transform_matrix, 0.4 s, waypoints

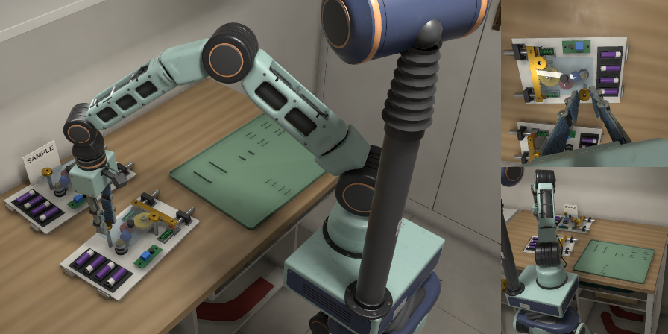R 531 289 96, 0 -1 -100, -37 93 -1, 26. Base. Camera -357 794 1068, 50 -58 -64, -75 -66 0
matrix: -0.929 -0.371 0.003 0.531 -0.371 0.928 -0.006 0.289 0.000 -0.007 -1.000 0.096; gripper: 0.026
base: 0.000 0.000 0.000

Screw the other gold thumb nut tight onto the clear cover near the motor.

matrix: -0.929 -0.371 0.004 0.531 -0.371 0.929 -0.006 0.289 -0.001 -0.007 -1.000 0.090; gripper: 0.017
